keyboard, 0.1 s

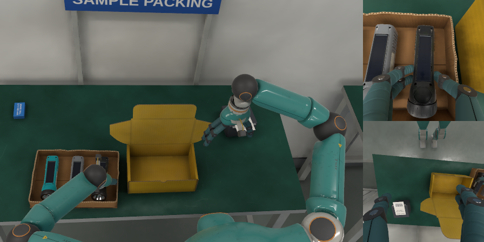R 273 1127 827, 0 100 1, -97 0 -23, 126, tips 0 -75 146, 12 74 147, -12 74 147. L -132 1431 812, 0 90 43, 100 0 1, 34, tips 0 26 145, 12 -26 147, -12 -25 147. Base. Camera 2250, 9 79 61, 99 -11 0

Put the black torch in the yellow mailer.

L> r11 x15
